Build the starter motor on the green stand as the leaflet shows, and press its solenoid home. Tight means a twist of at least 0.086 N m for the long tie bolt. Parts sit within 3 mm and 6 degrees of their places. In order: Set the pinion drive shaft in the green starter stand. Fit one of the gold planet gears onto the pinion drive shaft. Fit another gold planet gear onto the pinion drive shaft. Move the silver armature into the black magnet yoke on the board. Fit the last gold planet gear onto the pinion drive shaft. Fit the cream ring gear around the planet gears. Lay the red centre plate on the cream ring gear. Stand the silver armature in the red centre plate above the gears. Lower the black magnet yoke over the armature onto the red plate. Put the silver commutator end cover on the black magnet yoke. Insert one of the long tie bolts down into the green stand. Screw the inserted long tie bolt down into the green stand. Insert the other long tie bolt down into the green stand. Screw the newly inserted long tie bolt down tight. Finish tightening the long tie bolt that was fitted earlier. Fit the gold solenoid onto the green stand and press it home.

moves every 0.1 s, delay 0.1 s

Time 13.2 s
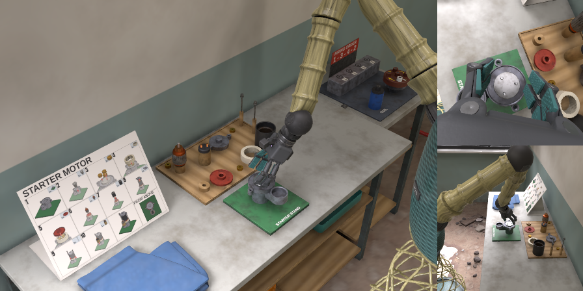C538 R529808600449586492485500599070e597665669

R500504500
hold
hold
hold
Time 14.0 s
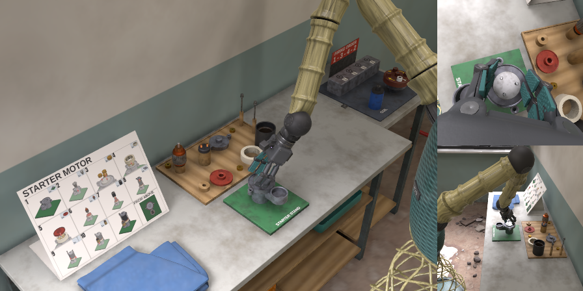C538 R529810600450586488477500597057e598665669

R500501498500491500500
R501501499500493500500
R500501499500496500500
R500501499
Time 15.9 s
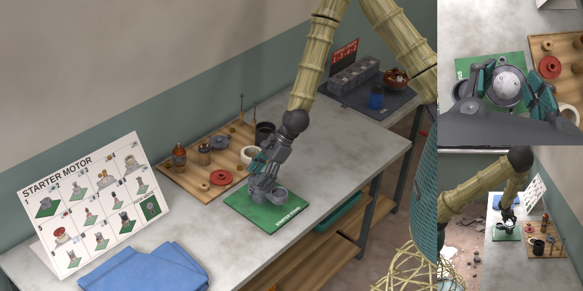C538 R529810600452586483467500594064e599664669

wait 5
R500491500
R500481501
R499472508500501500500
R496470519500504500495
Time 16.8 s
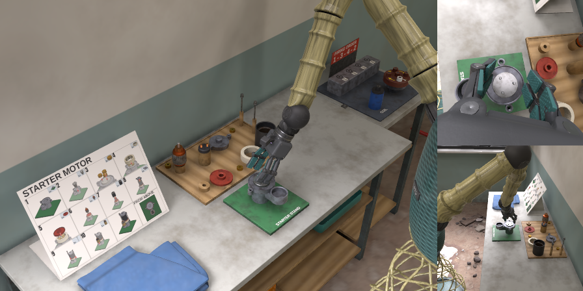C538 R529802601452586483467501594064e604656666

R493482533500509500500
R491498544501514500491
R490506547501517500500
R491507545500518500496e505507511
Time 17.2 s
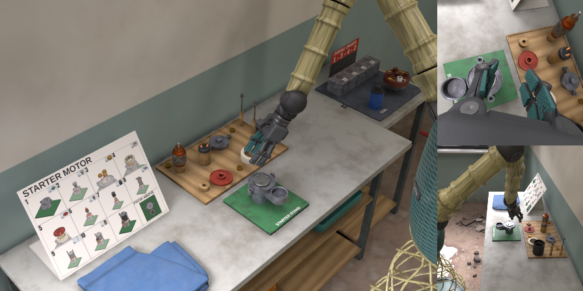C538 R525799619449586492485500599055e611653667

R492506543500518500500e503506509
R491505543501518500497e502507509
R491506544501518500500e501507508
R492507544501518500496
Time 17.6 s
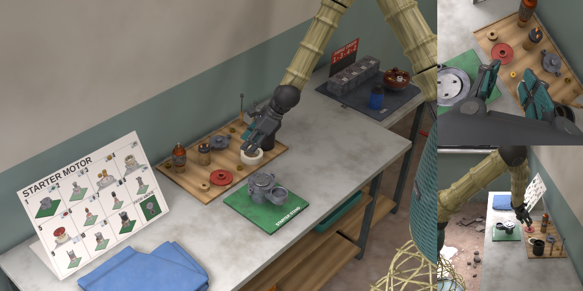C538 R521802638449586506512501599047e612655671

R491505543501518500500
R492505542501518500496
R492506543501519500500
R492506543500519500496
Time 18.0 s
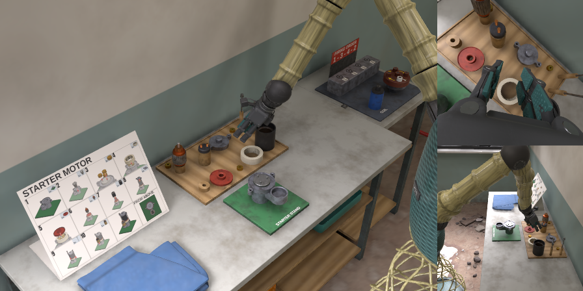C538 R517804657453586520539500592039e611658673

R491505544501518500500e491505499
R491505543501518500500e489505497
R492505542501518500500e488507498
R492505543501517500500e489508500
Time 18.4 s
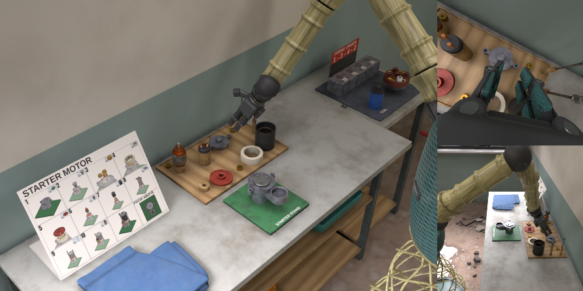C538 R513807677460586532563500577035e607661672

R492506545501514500500e490510502
R491506544500511500497e492512504
R493504535500506500500e496510505
R496502524e499507505
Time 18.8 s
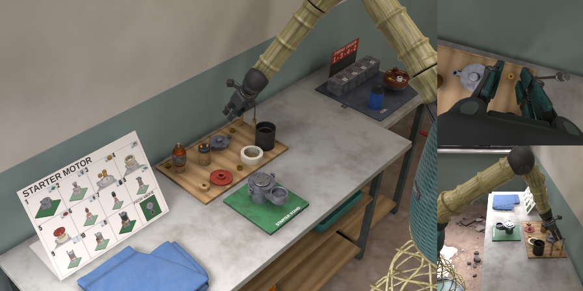C538 R509810695467586538575500566032e603666674

R498500511501500501500
hold
hold
hold
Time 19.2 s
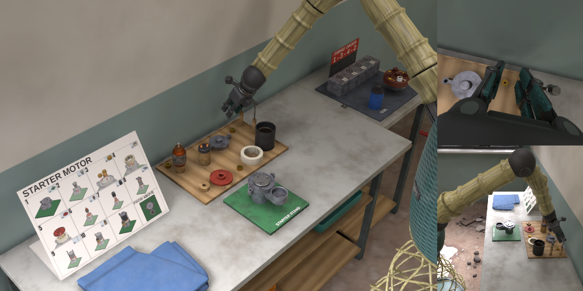C538 R508810698466586538575500566032e604667675

hold
hold
R500506500
R499514501
R499524502
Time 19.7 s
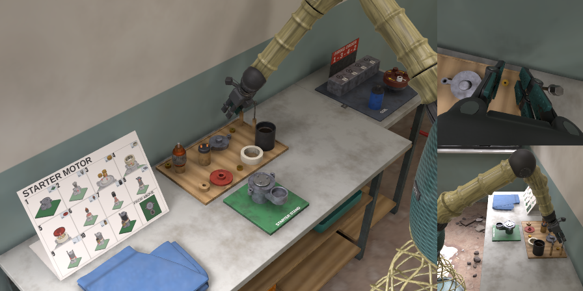C538 R508813698466586539575500566032e602669676

R500530501
R500531500
R500527499
R501520499
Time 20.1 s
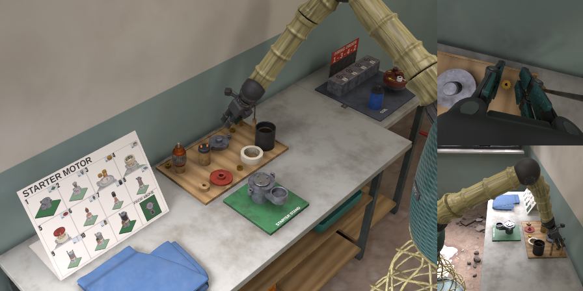C538 R508826699466586539575500566032e597678679

R501513499
R500506499
hold
R500500500500500500490
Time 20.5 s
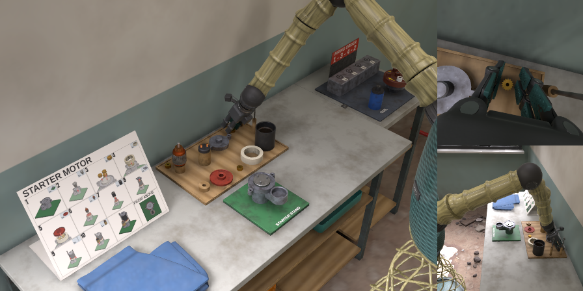C538 R508830699466586539575500566032e596681680

R500500500500500500490
R500500500500500500490
R500500500500500500493
hold
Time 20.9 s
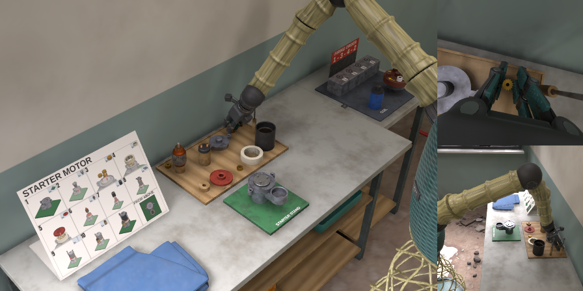C538 R508830699466586538575500566020e596681680

hold
hold
R500500499500500500493
R500500499500500500504
hold
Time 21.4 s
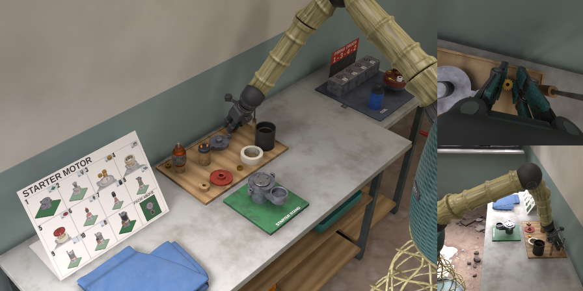C538 R508830699466586538575500566019e596681680

hold
R500500500
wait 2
R500491499
R501481496e504484493
R504473484500498500500e508476490
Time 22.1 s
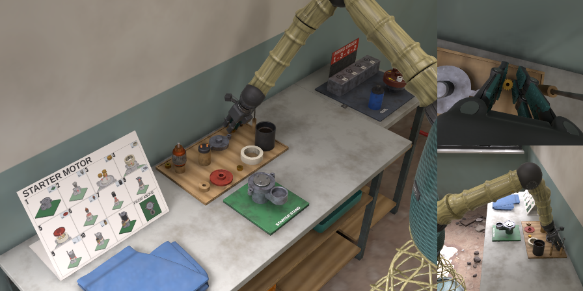C538 R508828699466586538575500566019e597678679

R508471469501495500500e512474490
R510475459501491500500
R512482453500488499500
R512486450499486499500
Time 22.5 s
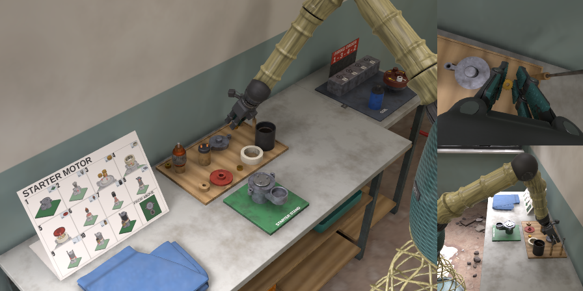C538 R512816685462585535568500573019e603668676

R512486449499485500500
R513485449499485500500
R513485449500485500500e508485493
R512485449500485500500
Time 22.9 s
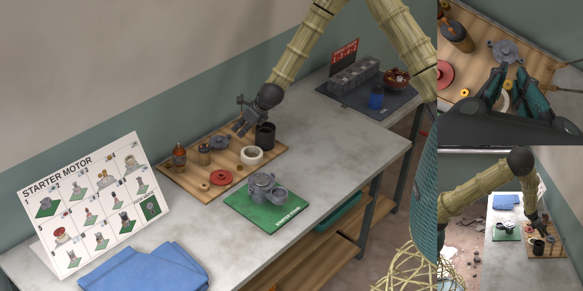C538 R518810663455586526550500586019e608662675

R512486448499485499500
R513486449499486499500
R513486449499486500500
R512485449500485500500e502486487
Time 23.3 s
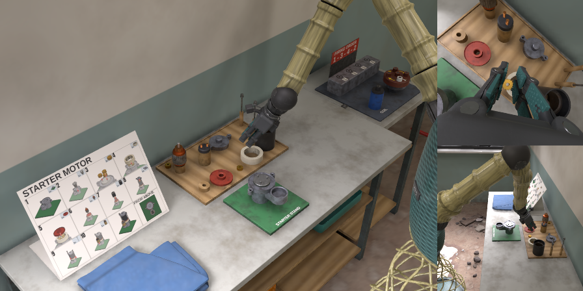C538 R524804640451586516530500595019e611656671

R512485449500485500500e500484483
R513487449499485500500
R513489449499486499500
R512497452499489499500
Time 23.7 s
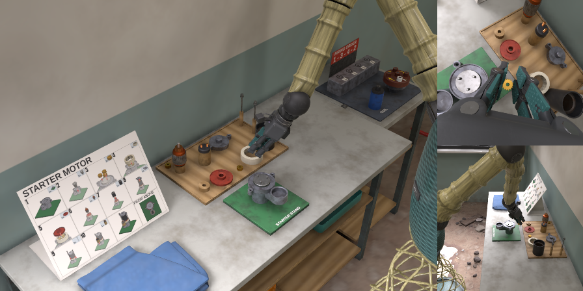C538 R530798618449586504508500600019e610650663

R510505456499492500500
R506513471
R504516487
R501511496e489510503
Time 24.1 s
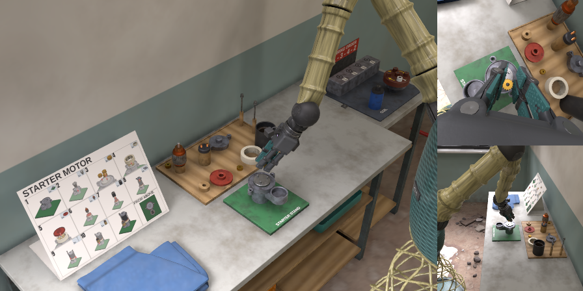C538 R534801602449586499499500600019e603656663

R500503499500500500500e496502499
R500500499e499500499
hold
hold
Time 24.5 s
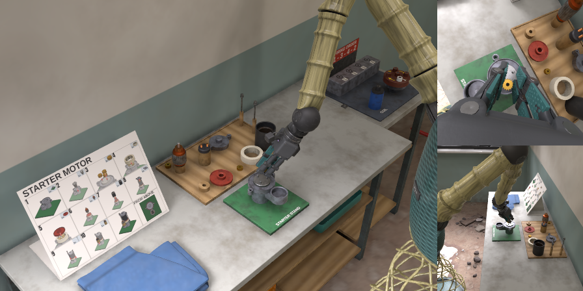C538 R534803602449586499499500600019e601656663

R500501500
R500501498
R500502498
R500504500
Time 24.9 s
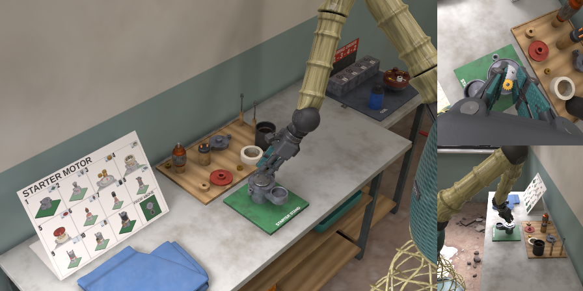C538 R534803601449586499499500600019e601657663

R500505500
R500505500
R500504499
R500504499
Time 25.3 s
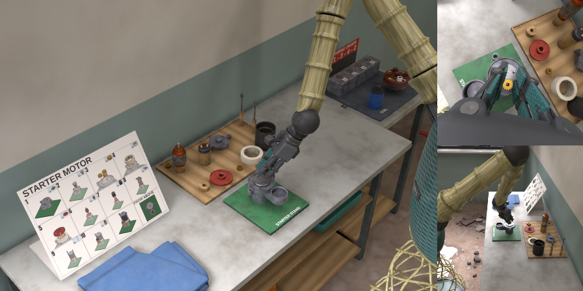C538 R534805602449586499499500600019e599659664

R500504500
R500504500
R500504499
R500504499
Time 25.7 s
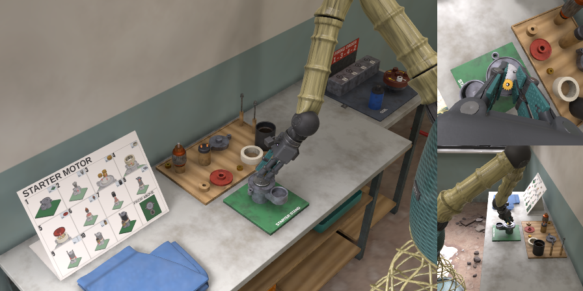C538 R534807602449586499499500600019e598661665

hold
hold
R500500500500500500510
R500500500500500500506
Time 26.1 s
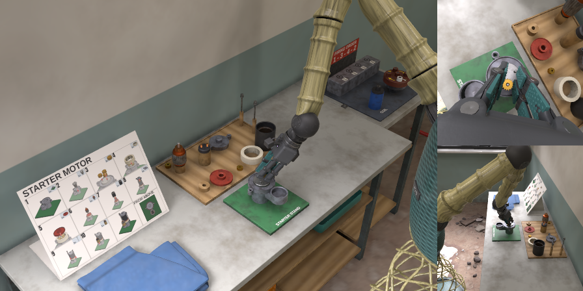C538 R534808602449586499499500600019e598662665

hold
hold
hold
hold
R500492499
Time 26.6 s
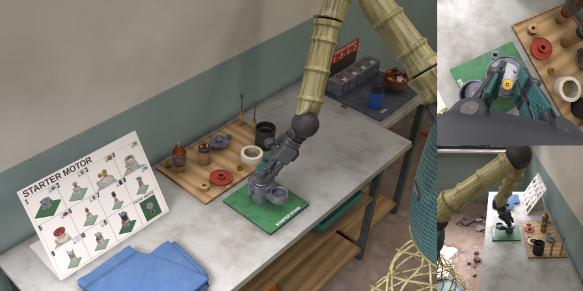C538 R534808602449586499499501600026e598662665

R500484501
R496476508500499500500
R491475516500499500503
R484489528500498499500
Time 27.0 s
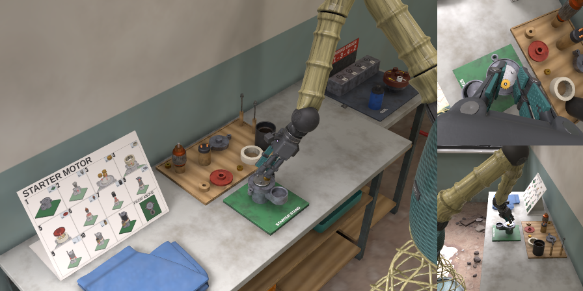C538 R532800604449586498498501600026e606653663

R479507537501497498500e502496496
R477515541501496498500e495503499
R477516541500496498504e492506501
R479518539500497499500e489510502
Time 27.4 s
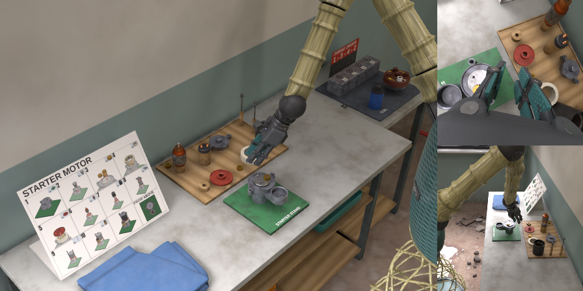C538 R523803620451587496493500600032e605653662

R480521537501497499500e486514503
R482526533501497499500
R485528527500498499500
R491525517
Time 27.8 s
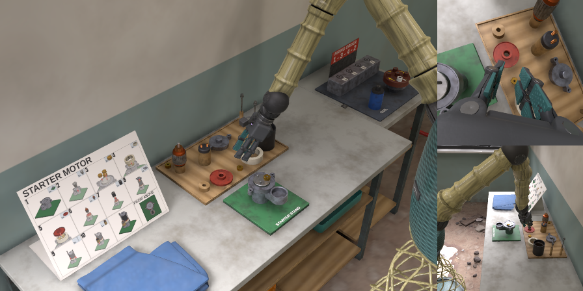C538 R514813636453588494488500599033e598661665

R497518506
R500509501501500500500
hold
hold
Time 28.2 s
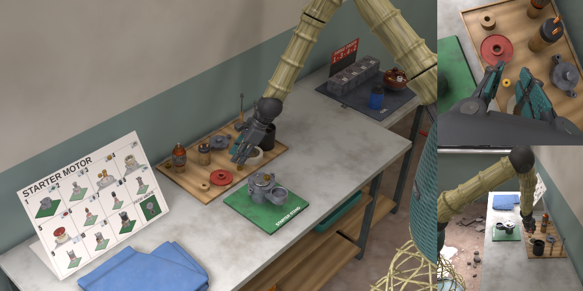C538 R513820639454589494487500599033e596666668

R500500499
hold
R500503499
R500508499
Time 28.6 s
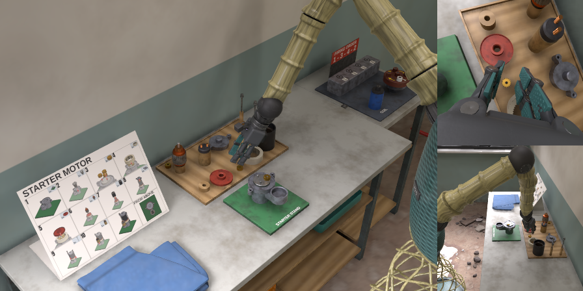C538 R513821639454589494487500599033e596667669

R499514500
R499518501
R500518500
R501514499
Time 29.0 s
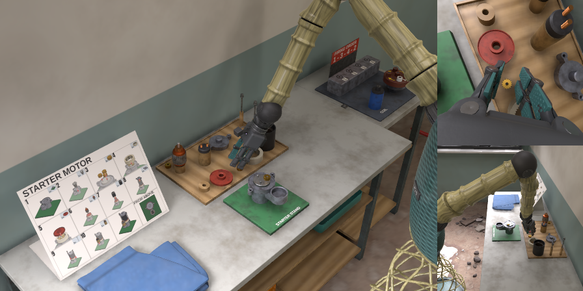C538 R512827639454589494488500599033e594674673

R501508499
hold
R500501499500500500490
R500501500500500500482
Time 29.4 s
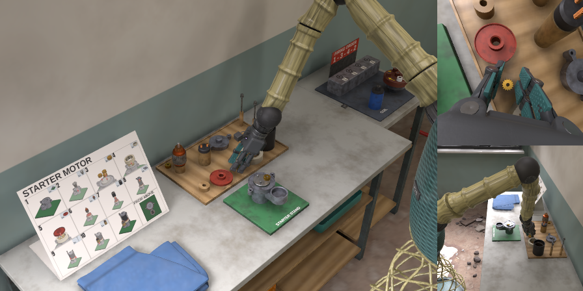C538 R512830639454588494488500599033e594677675

hold
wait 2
R500501499500500500494
hold
hold
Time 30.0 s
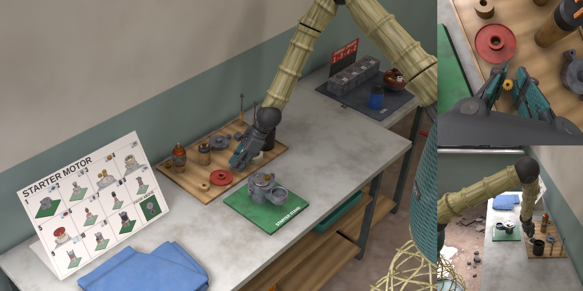C538 R512830639454589494488500599019e594677675

R500492499
R500481498
R503469492
R506461483500499500500
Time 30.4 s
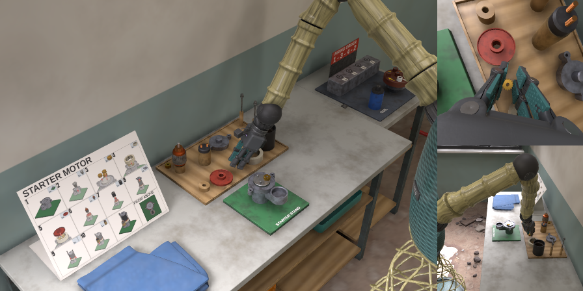C538 R513823638454588494487500599019e596669671

R509462472
R512467464501499500500e505466469
R514472458
R515475456500499499500
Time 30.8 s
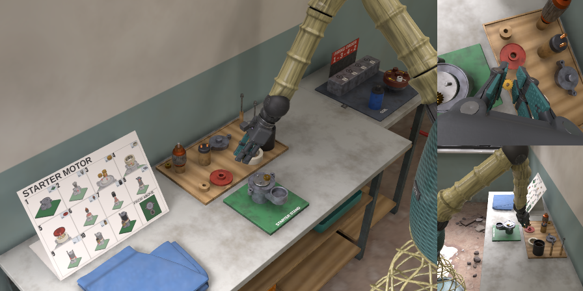C538 R518808623453588494486499599019e600654659

R515477455499498499500
R515479455
R515486456500499500500
R514496459
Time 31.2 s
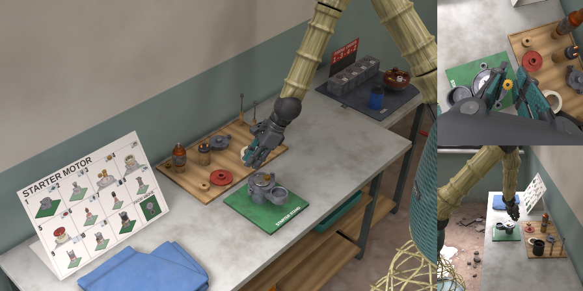C538 R525799603454589493484500599019e601646648

R508507473
R503513487499499500500
R501510496
hold
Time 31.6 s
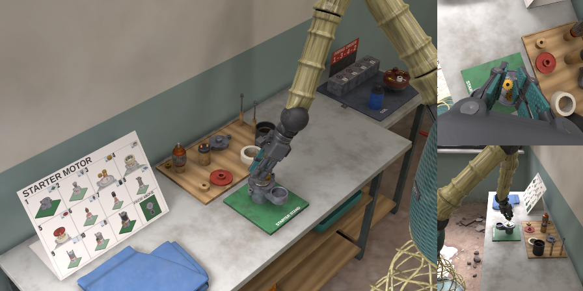C538 R528803596454589492483500599019e596651651

R501499499
hold
hold
R500501500
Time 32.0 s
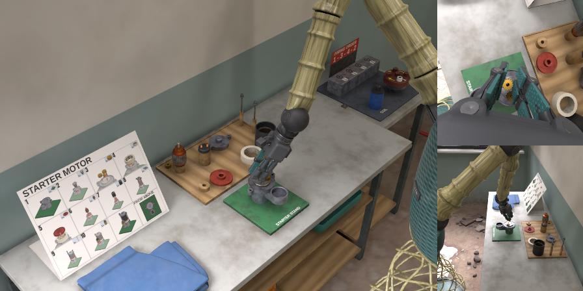C538 R528803596454588492483500599019e596651651

R500502499
R500503499e496501497
R500504499e496502498
R500505499e497505502
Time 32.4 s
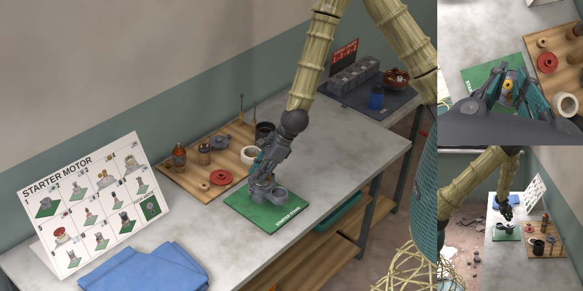C538 R528804595454588492483500599019e595652651

R501505500e497506504
R501504500e497505504
R500504500e497505504
R500505500e497506503
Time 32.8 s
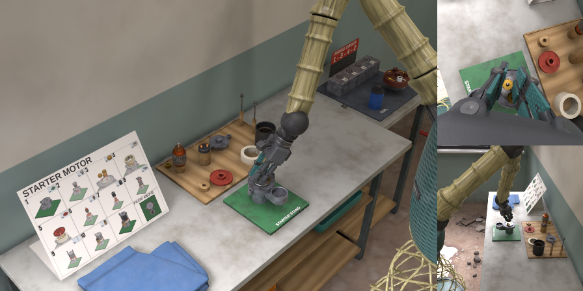C538 R528806595454588492483500599019e594654652

R500505500e497506503
R500504500e497505503
R500504500e497505503
Re498504502
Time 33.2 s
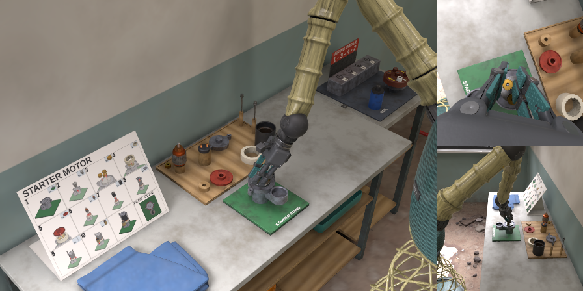C538 R528808595454589492483500599019e592656653

R500500500
hold
hold
hold
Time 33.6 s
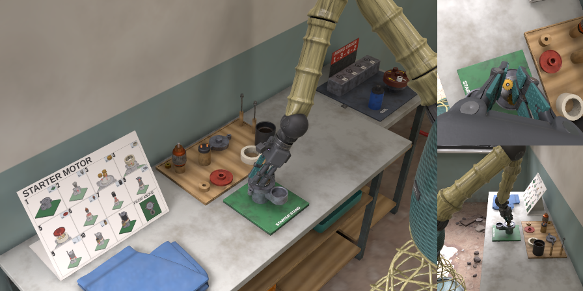C538 R528808596454588492483500599019e593656653

R500500499
hold
R500500499500500500510
R500500500500500500506
hold
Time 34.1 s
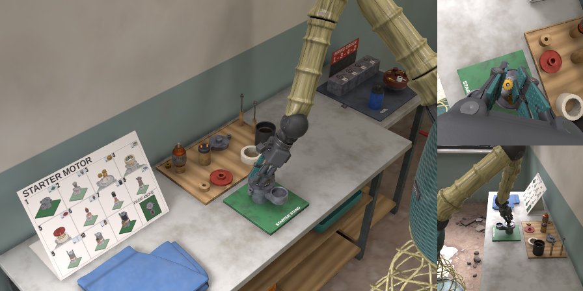C538 R528808595454589492483500599027e592656653

R500500500
hold
hold
R500491499
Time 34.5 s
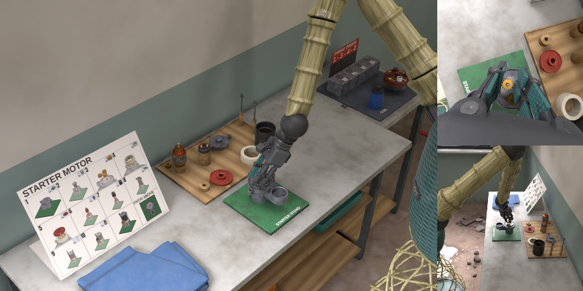C538 R528808595454589492483500599026e592656653

R498481501
R491472506
R480469511500501500505
R467479520500503501500
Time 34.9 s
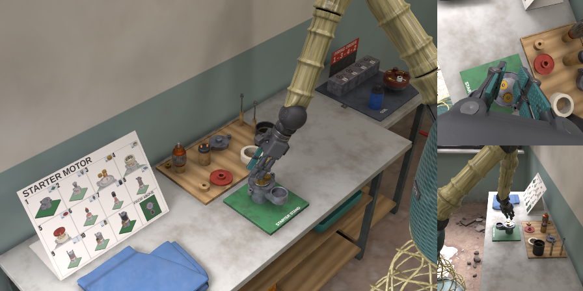C538 R523797598454588492484500599026e599644644

R458493526500504502508
R454500530500505502500
R453500530501505502504
R454498527501505502500
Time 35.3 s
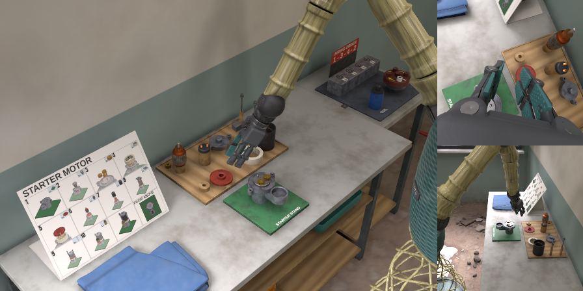C538 R504796610452587495491500600038e593644634

R455498527500505503504
R455499529500506503500
R454500531501506503500
R454499528501505503503
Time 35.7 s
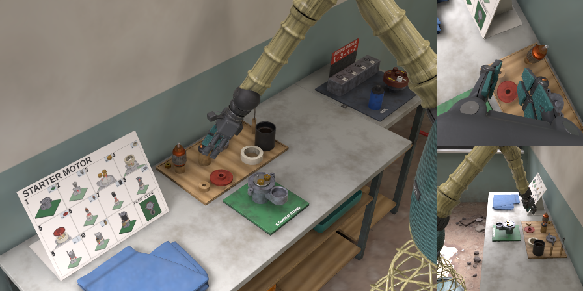C538 R483795623448586499499500600042e583648622

R455498527501505502500e472518468
R456499528501504502500e472521468
R459500526500503502500
R468500520
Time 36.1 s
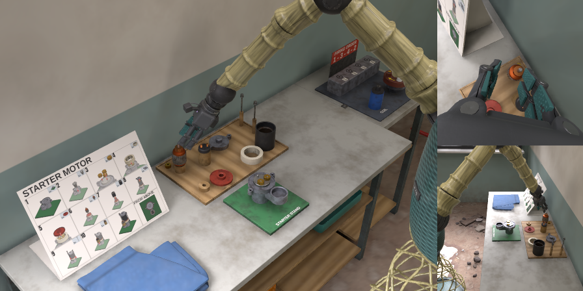C538 R464795634446584502504500600045e571656606

R479499513501501501500
R490500506
R498500502
hold
